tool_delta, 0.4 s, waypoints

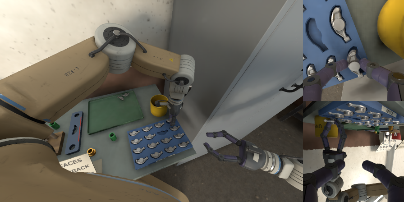R 216 399 169, -86 17 48, -49 0 -87, 27, tips 0 -22 146, 0 22 147. L 101 487 318, 0 100 0, 1 0 100, 16, tips 0 17 145, 0 -16 146. Base. Head 25 47. Camera 1347, 0 73 68, 100 0 0

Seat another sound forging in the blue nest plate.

R500500500500500500499t500501500i500500500 L500500506500500499505t500503500i500497500 B500500500 E499500
